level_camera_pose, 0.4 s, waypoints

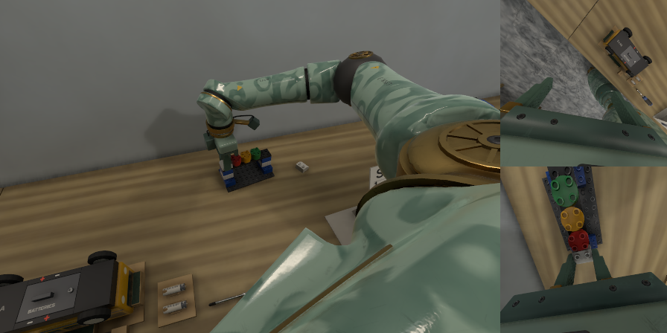R -73 512 448, 0 100 0, 39 0 -92, 31. L -488 172 -118, 0 100 0, 71 0 71, 110. Base. Head -45 50. Camera 600, 0 77 64, 100 0 0
R482628362500600500539500408031 L378543220500600500571500571110 B500500500 E500500

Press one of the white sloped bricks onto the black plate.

R482630362500600499539499408000 L378543221500600500571500571110
